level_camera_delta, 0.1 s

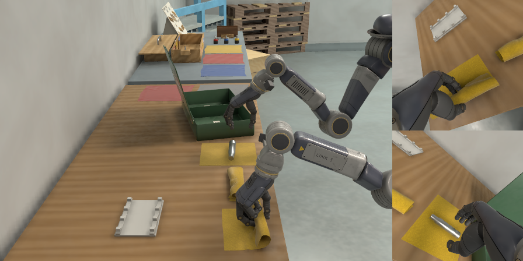R 137 590 1460, 1 100 0, -100 1 6, 50, tips 15 14 124, 21 79 126, 4 79 125, -12 80 122, -28 81 109. L 141 665 998, 32 95 3, 95 -32 8, 22, tips 15 -29 125, 24 -66 126, 6 -67 125, -10 -43 56, -22 -42 51. Base. Camera 1542, -1 38 92, 100 4 0

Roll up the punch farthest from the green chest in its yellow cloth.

R500500500500500500501t500500500i500500500m500500500r500500500l501500500 L499495501501501490485t504463483i497520493m499518492r500500500l500500500 B500500500
